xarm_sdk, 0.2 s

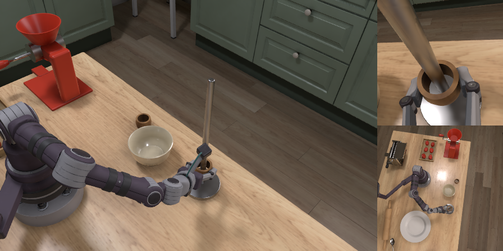R 380 40 71, 38 75 -54, 89 -46 0, 41. Camera 325 -503 747, 2 72 -70, 100 0 3
arm.set_servo_cartesian([379.7, 40.0, 71.3, -179.9, -57.2, 62.8])
arm.set_gripper_position(376)

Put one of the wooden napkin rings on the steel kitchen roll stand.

arm.set_servo_cartesian([379.7, 39.8, 35.8, -179.7, -56.7, 63.2])
arm.set_gripper_position(258)
